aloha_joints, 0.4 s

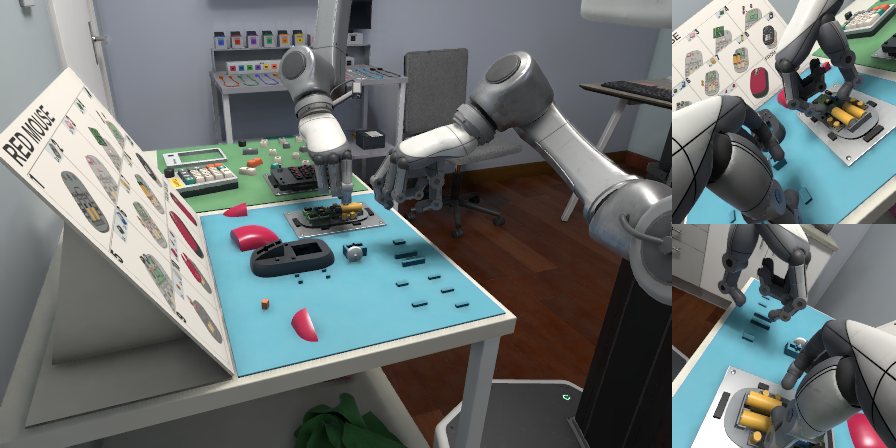R joints 83 35 -133 93 14 22 55, 492 -39 40, -15 4 -99, -19 98 7, 10, tips 17 32 122, 18 69 123, 7 47 79, -11 43 71. L joints 12 21 -75 121 -30 -99 85, 397 36 58, 16 -2 -99, -97 -17 -15, 20, tips 16 -25 122, 17 -76 124, 7 -47 80, -10 -44 71. Torso joints 847. Base. Camera 494 720 363, 1 -90 -44, -100 -1 0
[0.207, 0.375, -1.316, 2.120, -0.525, -1.720, 1.482, 0.19, 0.016, -0.025, 0.122, 0.017, -0.076, 0.124, 0.007, -0.047, 0.080, -0.010, -0.044, 0.071, 1.454, 0.611, -2.323, 1.616, 0.238, 0.384, 0.955, 0.09, 0.017, 0.032, 0.122, 0.018, 0.069, 0.123, 0.007, 0.047, 0.079, -0.011, 0.043, 0.071, 0.847, 0.000, 0.000, 0.000]

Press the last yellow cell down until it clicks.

[0.207, 0.375, -1.315, 2.121, -0.525, -1.720, 1.482, 0.19, 0.016, -0.025, 0.123, 0.017, -0.077, 0.124, 0.007, -0.047, 0.080, -0.010, -0.043, 0.071, 1.197, 0.807, -1.964, 1.860, 0.293, -0.153, 1.069, 0.32, 0.014, 0.015, 0.126, 0.016, 0.086, 0.127, 0.007, 0.047, 0.080, -0.011, 0.043, 0.071, 0.847, 0.000, 0.000, 0.000]
